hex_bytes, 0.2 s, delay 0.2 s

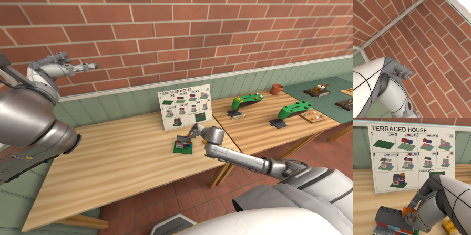R 85 614 471, -51 86 9, 18 0 98, 2, tips 16 36 133, 18 60 135, 7 49 68, -11 47 60. L -300 124 376, 41 -2 91, 91 1 -41, 104, tips 9 10 133, 25 -112 135, 6 -113 135, -11 -113 131. Camera 723, 0 69 72, 100 0 0

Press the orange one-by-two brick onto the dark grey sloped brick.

81E8057D4800800800FA47E66E285B7D191B8748008008008008008007FE7FB802800800800000800800800800800800800800800800800800
